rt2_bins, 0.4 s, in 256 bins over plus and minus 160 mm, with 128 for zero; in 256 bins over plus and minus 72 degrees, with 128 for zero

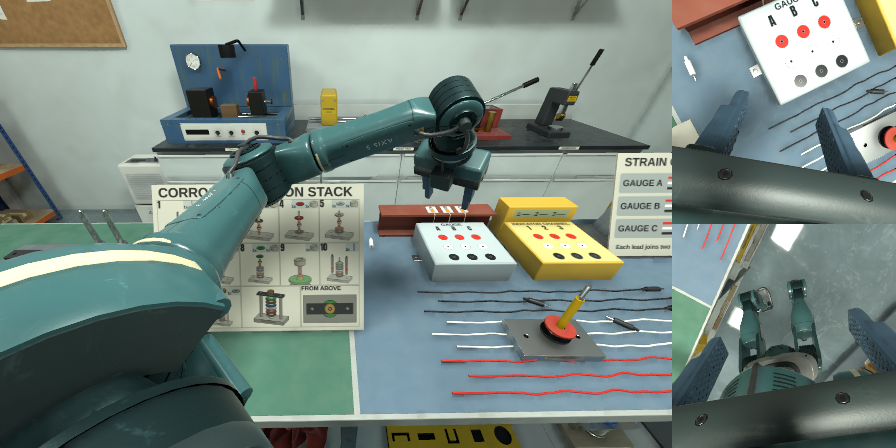R 335 -111 449, 0 0 -100, 0 -100 0, 110. L 592 234 243, 47 7 -88, 12 -99 -1, 62. Base. Head 44 34. Camera 93 61 502, 60 57 -56, 69 -72 0

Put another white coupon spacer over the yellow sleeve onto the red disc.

0 128 128 128 128 128 128 0 110 203 138 128 129 141 164 128 128 128 128 128
